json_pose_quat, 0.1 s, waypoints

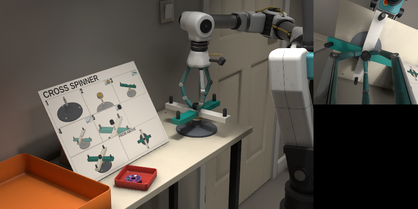R 463 -140 894, 2 1 -100, 23 97 1, 26, tips 0 -20 199, 17 9 199, -17 10 199. Base. Camera -398 1278 1476, 56 -76 -33, -81 -59 -1
{"arm": {"position": [0.463, -0.140, 0.894], "rotation": [0.009, 0.114, 0.993, 0.006], "gripper": 0.026, "thumb": [0.000, -0.020, 0.199], "index": [0.017, 0.009, 0.199], "middle": [-0.017, 0.010, 0.199]}, "base": [0.000, 0.000, 0.000]}

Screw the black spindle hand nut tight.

{"arm": {"position": [0.463, -0.140, 0.895], "rotation": [0.010, 0.107, 0.994, 0.008], "gripper": 0.013, "thumb": [0.000, -0.018, 0.198], "index": [0.014, 0.008, 0.198], "middle": [-0.015, 0.008, 0.198]}}
